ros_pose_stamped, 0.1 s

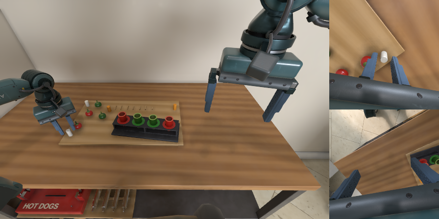R 387 -66 273, 0 0 -100, 0 100 0, 110. L 399 488 46, -1 0 -100, -78 63 1, 30. Base. Camera 111 21 482, 74 19 -65, 25 -97 0
right_pose: {position: {x: 0.3866, y: -0.0662, z: 0.2733}, orientation: {x: 0.000, y: -1.000, z: 0.000, w: 0.000}}
right_gripper: {position: 0.1100}
left_pose: {position: {x: 0.3993, y: 0.4885, z: 0.0463}, orientation: {x: 0.432, y: -0.902, z: -0.002, w: 0.004}}
left_gripper: {position: 0.0297}
base: {forward: 0.0000, left: 0.0000, turn_left: 0.000}

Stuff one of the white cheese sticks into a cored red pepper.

left_gripper: {position: 0.0137}
base: {forward: 0.0000, left: 0.0001, turn_left: 0.000}
